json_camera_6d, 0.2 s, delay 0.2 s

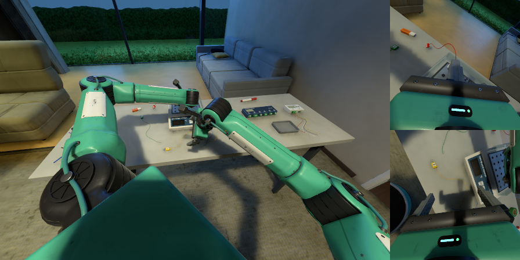R -18 5 578, -40 28 87, 8 -94 34, 110. L -119 -204 808, -49 -23 84, 79 -53 32, 0. Camera 515, 0 -74 -67
{"right": {"position": [-0.018, 0.005, 0.578], "rotation": [-0.911, -0.210, -0.354, 0.085, -0.937, 0.339], "gripper": 0.110}, "left": {"position": [-0.119, -0.204, 0.808], "rotation": [-0.370, -0.817, -0.443, 0.789, -0.528, 0.315], "gripper": 0.000}}

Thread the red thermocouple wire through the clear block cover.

{"right": {"position": [-0.017, 0.005, 0.578], "rotation": [-0.911, -0.212, -0.355, 0.086, -0.937, 0.338], "gripper": 0.110}, "left": {"position": [-0.119, -0.205, 0.809], "rotation": [-0.370, -0.817, -0.442, 0.788, -0.528, 0.315], "gripper": 0.015}}
